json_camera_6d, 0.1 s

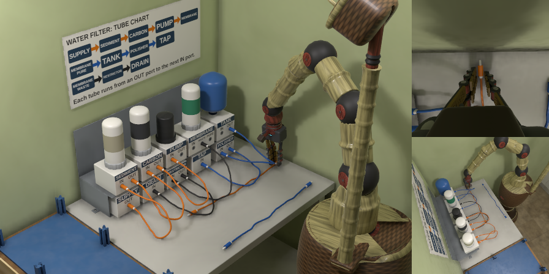R 292 97 2617, 11 79 60, 74 34 -58, 20. Camera 1418, 0 -87 -50
{"arm": {"position": [0.292, 0.097, 2.617], "rotation": [0.660, -0.512, 0.550, 0.743, 0.335, -0.580], "gripper": 0.020}}

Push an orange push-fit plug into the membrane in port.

{"arm": {"position": [0.293, 0.101, 2.618], "rotation": [0.659, -0.514, 0.549, 0.742, 0.329, -0.584], "gripper": 0.000}}
